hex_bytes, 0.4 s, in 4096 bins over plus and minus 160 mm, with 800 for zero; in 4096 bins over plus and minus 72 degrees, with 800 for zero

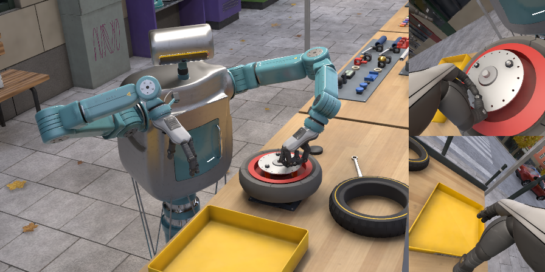R -120 754 1385, 0 100 0, 61 0 -79, 96, tips 15 -12 123, 21 106 124, 4 106 125. L 218 905 1582, 1 100 1, 93 -1 38, 2, tips 17 -34 106, 19 -58 107, 7 -45 63. Base. Camera 1020, -3 44 90, 100 8 0

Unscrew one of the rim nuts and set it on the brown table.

8008008008008008000008008008008008008008008008007F780A8058087F93F0FFF800800800800800800800800800800800800
